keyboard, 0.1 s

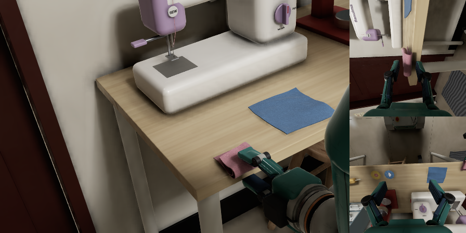R 387 225 682, 0 100 0, -88 0 -47, 96. L 65 451 514, -46 17 87, 8 98 -15, 40. Camera 1214, -7 54 84, 99 13 0

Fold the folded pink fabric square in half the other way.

L> a2 w2
